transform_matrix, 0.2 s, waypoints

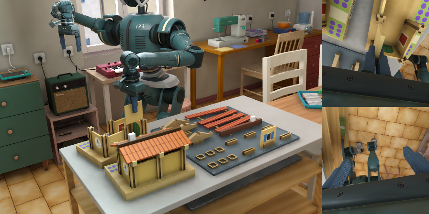R 350 -225 355, 0 0 -100, 0 -100 0, 110. L 526 338 191, -1 0 -100, -20 -98 0, 5. Base. Camera 1479 1191 718, -74 -55 -38, -59 81 -4
right matrix: 1.000 0.000 0.000 0.350 0.000 -1.000 0.000 -0.225 0.000 0.000 -1.000 0.355; gripper: 0.110
left matrix: 0.979 -0.203 -0.008 0.526 -0.203 -0.979 0.003 0.338 -0.008 -0.001 -1.000 0.191; gripper: 0.005
base: 0.000 0.000 0.000

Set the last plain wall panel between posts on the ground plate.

left matrix: 0.979 -0.204 -0.007 0.526 -0.204 -0.979 0.003 0.337 -0.007 -0.001 -1.000 0.180; gripper: 0.000
